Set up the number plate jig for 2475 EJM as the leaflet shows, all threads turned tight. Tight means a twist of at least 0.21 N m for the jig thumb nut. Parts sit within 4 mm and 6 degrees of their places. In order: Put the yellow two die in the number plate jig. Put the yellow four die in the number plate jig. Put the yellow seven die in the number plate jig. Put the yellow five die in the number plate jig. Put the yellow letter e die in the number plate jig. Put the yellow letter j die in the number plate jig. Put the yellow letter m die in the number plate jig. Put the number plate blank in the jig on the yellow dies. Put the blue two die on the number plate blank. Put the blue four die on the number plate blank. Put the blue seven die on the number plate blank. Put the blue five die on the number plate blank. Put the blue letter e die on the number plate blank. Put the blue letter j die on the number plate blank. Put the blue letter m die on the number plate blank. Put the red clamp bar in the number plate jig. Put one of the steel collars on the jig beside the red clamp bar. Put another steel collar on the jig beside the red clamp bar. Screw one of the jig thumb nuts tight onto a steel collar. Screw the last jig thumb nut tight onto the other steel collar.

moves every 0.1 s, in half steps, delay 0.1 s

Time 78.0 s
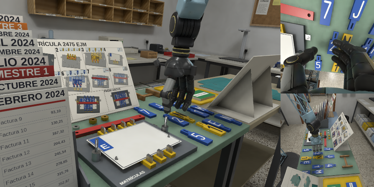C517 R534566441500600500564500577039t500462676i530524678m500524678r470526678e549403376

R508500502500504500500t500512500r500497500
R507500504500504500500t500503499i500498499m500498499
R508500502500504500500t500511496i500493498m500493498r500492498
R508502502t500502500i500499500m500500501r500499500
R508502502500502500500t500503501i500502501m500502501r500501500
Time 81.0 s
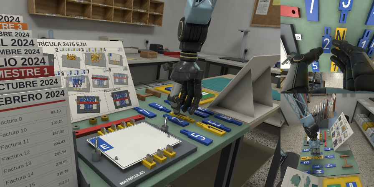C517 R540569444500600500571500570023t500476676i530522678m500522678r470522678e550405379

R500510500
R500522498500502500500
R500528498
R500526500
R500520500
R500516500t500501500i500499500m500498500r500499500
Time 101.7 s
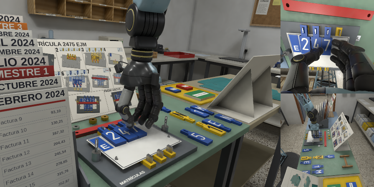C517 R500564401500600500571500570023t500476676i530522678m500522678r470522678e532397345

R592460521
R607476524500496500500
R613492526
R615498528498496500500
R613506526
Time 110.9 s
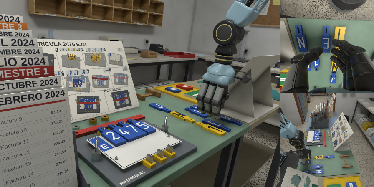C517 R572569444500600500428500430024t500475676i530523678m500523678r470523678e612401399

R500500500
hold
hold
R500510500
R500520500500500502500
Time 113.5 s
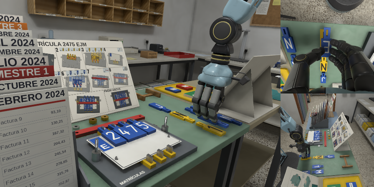C517 R560566428499600501428500431012t500481676i530517678m500517678r470516679e599394391

R429488416
R425490417
R424492421
R421490425
R421490425
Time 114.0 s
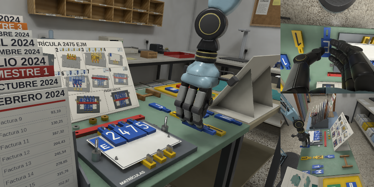C517 R539564405499600500428500431012t500481676i530517678m500517678r470516679e582389381

R418490428500500498500
R415490431
R411490433
R410492434
R411494439498500502500e442506466
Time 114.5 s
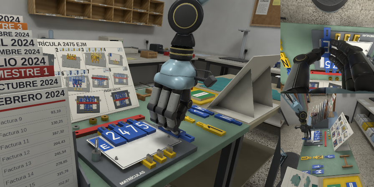C517 R519561389500600501428501431012t500481676i530517678m500517678r470516679e565388371

R414498444e445510471
R421502451e450514476
R442510466e458518486
R462516477e466518494
R482512490e482512500
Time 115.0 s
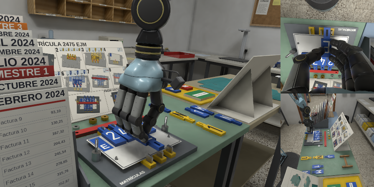C517 R500563376500600500428500431012t500481676i530517678m500517678r470516679e553392365

Re494504501
hold
hold
hold
hold
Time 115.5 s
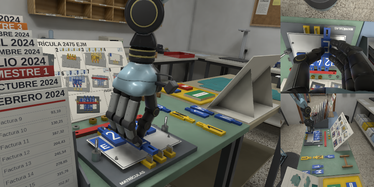C517 R499563376500600500428499431012t500481676i530517678m500517678r470516679e552392365

R502504500502500500500
R500508500502502500500
R500512500502502500500
R498516500
R500518498
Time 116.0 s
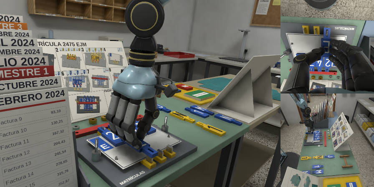C517 R499566375499600501427500431012t500481676i530517678m500517678r470516679e550393365

R500518500t500531484i500483493m500483493
R502514500t500524489i500488495m500488495r500487495
R502508500t500509496i500497498m500497498r500497498
Rt500498500i500503500m500503500r500503500
Rt500496500i500504500m500504500r500504500
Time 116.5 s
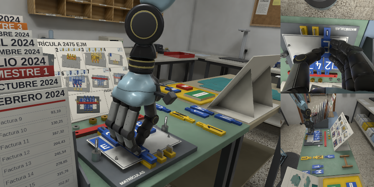C517 R499569376499600501427500431013t500481676i530518678m500517678r470517678e548395365

R500500500t500495500i500504500m500504500r500504500
Ri500502500m500502500
R500498500t500499500r500501500
R502488509t500498500i500502500m500502500r500502500
R505476522
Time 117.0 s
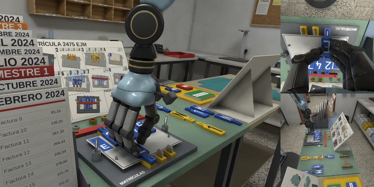C517 R499567377499600501427500431021t500477676i530521678m500521678r470521678e549395365

R511476552
R519484578
R522492599
R523496608
R524500610
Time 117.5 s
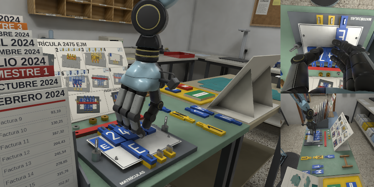C517 R503564396499600501427500431023t500476676i530523678m500523678r470522678e559395376

R526502611
R526502611500500500500
R524502610
R525502608
R525500608500500500500
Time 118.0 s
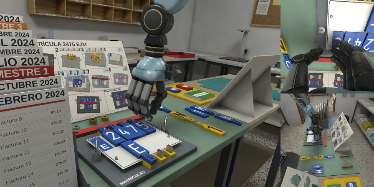C517 R510564424500600500427500431023t500476676i530523678m500523678r470522678e570403390

R524500610
R524502610
R522502610
R523502608
R525504608
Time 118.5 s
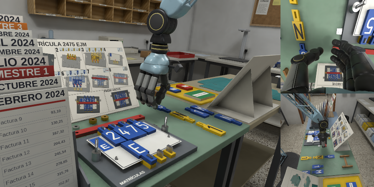C517 R516565452500600500428500431023t500476676i530523678m500523678r470522678e579413402

R525506608
R522508603
R520510593
R515516567
R509520543
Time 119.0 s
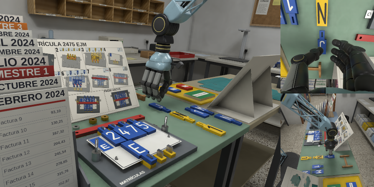C517 R522568478500600500427499431023t500476676i530523678m500523678r470522678e584425412

R502514519
hold
hold
hold
R500510500
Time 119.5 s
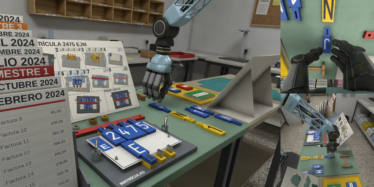C517 R522569479500600500427500431023t500476676i530523678m500523678r470522678e584428413

R500520500500498500500
R500528500
R498526500
R498520500
R500516500t500502500i500498500m500498500r500497500
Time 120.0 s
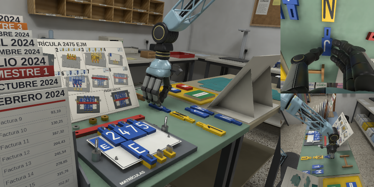C517 R521575479500600500428500431023t500476676i530523678m500523678r470522678e583431415

R502510500t500505500i500495500m500495500r500494500
R502506500i500495500
R500502500t500505500i500495500m500495500r500494500
Rt500505500i500495500m500495500r500494500
Rt500505500i500495500m500495500r500494500
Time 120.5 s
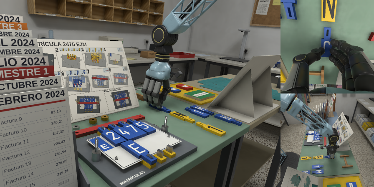C517 R522576479499600500428500431013t500480676i530517678m500517678r470516679e582432415

Rt500501500i500499500m500499500r500493499
Rt500507497i500496498m500497498r500495498
Rt500519492i500490496m500491496r500489495
R502500500t500530484i500484493m500485493r500484492
R500484498t500533482i500482492m500483493r500481491
R497466495
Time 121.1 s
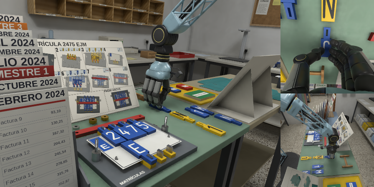C517 R522574479499600501428500431012t500480677i530516678m500516678r470515679e583431415

R483448476
R468446452
R453454426
R449470410
R449482400
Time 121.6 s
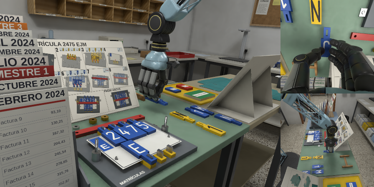C517 R513564466499600501428500431012t500480677i530516678m500516678r470515679e579419407

R451490399
R458492394
R465494394
R471494391498500500500
R476494390
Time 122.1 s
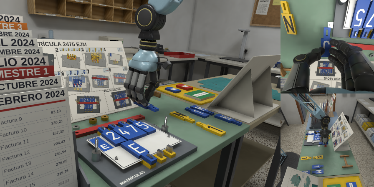C517 R503562439500600501428500431012t500480676i530516678m500516678r470515679e570409396

R483494387
R489494387
R497494387
R503496388
R511496388
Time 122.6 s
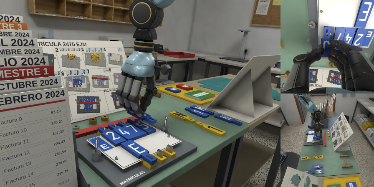C517 R501561407499600501428500431012t500480676i530516678m500516678r470515679e563398382

R515496389
R520498396
R521502406
R518510430
R514516456
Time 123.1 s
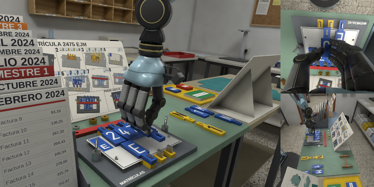C517 R505561385499600501428500431012t500480676i530516678m500516678r470515679e559391370

R507514479
hold
hold
hold
R500502502
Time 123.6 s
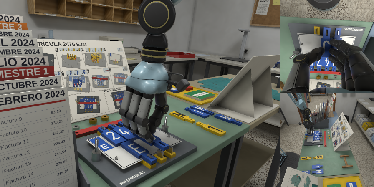C517 R506563382500600500428500431012t500480676i530516678m500516678r470515679e557391369

R498506500502502500500
R500512500
R500516500
R502520500
R500520500t500532483
